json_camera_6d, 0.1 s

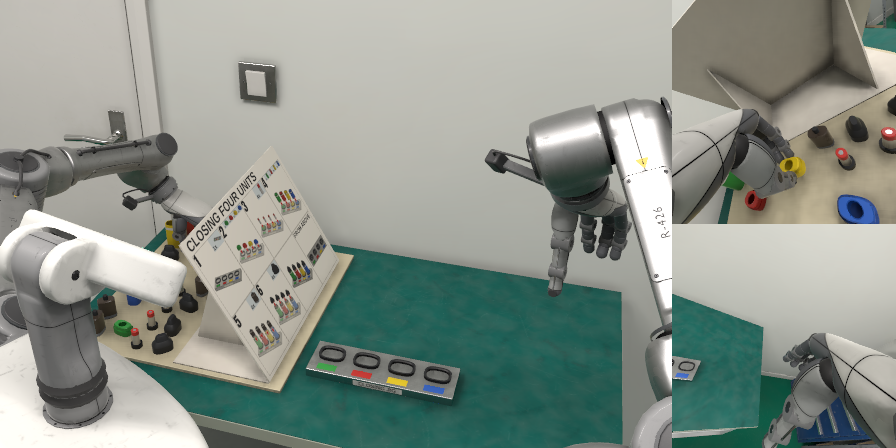R 306 52 1005, 0 87 50, 68 -37 64, 104, tips 9 -10 133, 25 112 135, 7 113 135, -11 113 131. L -292 66 1674, 4 86 50, -99 -3 14, 18, tips 15 -32 134, 26 -64 135, 7 -68 135, -11 -43 65. Base. Camera 959, 0 -86 -50
{"right": {"position": [0.306, 0.052, 1.005], "rotation": [-0.735, -0.340, 0.587, 0.678, -0.367, 0.636], "gripper": 0.104, "thumb": [0.009, -0.010, 0.133], "index": [0.025, 0.112, 0.135], "middle": [0.007, 0.113, 0.135], "ring": [-0.011, 0.113, 0.131]}, "left": {"position": [-0.292, 0.066, 1.674], "rotation": [-0.137, 0.503, -0.853, -0.990, -0.035, 0.138], "gripper": 0.018, "thumb": [0.015, -0.032, 0.134], "index": [0.026, -0.064, 0.135], "middle": [0.007, -0.068, 0.135], "ring": [-0.011, -0.043, 0.065]}, "base": [0.000, 0.000, 0.000]}

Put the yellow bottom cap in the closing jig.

{"right": {"position": [0.307, 0.052, 1.005], "rotation": [-0.735, -0.340, 0.587, 0.679, -0.367, 0.636], "gripper": 0.104, "thumb": [0.009, -0.010, 0.133], "index": [0.025, 0.112, 0.135], "middle": [0.007, 0.113, 0.135], "ring": [-0.011, 0.113, 0.131]}, "left": {"position": [-0.292, 0.056, 1.668], "rotation": [-0.137, 0.503, -0.853, -0.990, -0.035, 0.138], "gripper": 0.003, "thumb": [0.015, -0.042, 0.131], "index": [0.024, -0.059, 0.133], "middle": [0.007, -0.063, 0.133], "ring": [-0.011, -0.044, 0.063]}, "base": [0.000, 0.000, 0.000]}
